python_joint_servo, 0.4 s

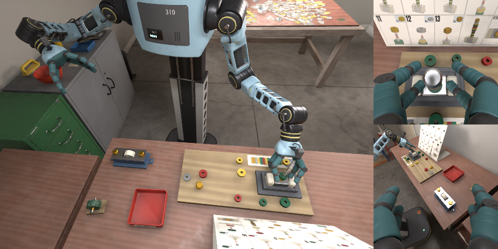R joints -15 61 30 126 -65 77 -129, 389 -235 383, 24 80 -55, 92 -37 -12, 112, tips 19 -66 131, 19 66 131, -19 66 131, -19 -66 131. L joints -13 11 46 104 -144 66 -120, 397 544 115, 64 15 -75, 23 -97 0, 48, tips 19 33 132, 19 -31 132, -19 -26 131, -19 26 131. Torso joints 818. Base. Camera 784 346 775, -59 -26 -76, -34 94 -6
right.servo_j([-0.261, 1.066, 0.516, 2.192, -1.128, 1.348, -2.248])
right.gripper.move(0.112)
right.move_thumb(0.019, -0.066, 0.131)
right.move_index(0.019, 0.066, 0.131)
right.move_middle(-0.019, 0.066, 0.131)
right.move_ring(-0.019, -0.066, 0.131)
left.servo_j([-0.221, 0.186, 0.803, 1.821, -2.506, 1.154, -2.091])
left.gripper.move(0.048)
left.move_thumb(0.019, 0.033, 0.132)
left.move_index(0.019, -0.031, 0.132)
left.move_middle(-0.019, -0.026, 0.131)
left.move_ring(-0.019, 0.026, 0.131)
torso.move(0.818)
base.move(0.000, 0.000, 0.000)

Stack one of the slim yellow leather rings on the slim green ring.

left.servo_j([-0.394, 0.038, 0.812, 2.061, -2.480, 1.181, -2.108])
left.gripper.move(0.077)
left.move_thumb(0.019, 0.047, 0.131)
left.move_index(0.019, -0.047, 0.131)
left.move_middle(-0.019, -0.047, 0.130)
left.move_ring(-0.019, 0.048, 0.130)
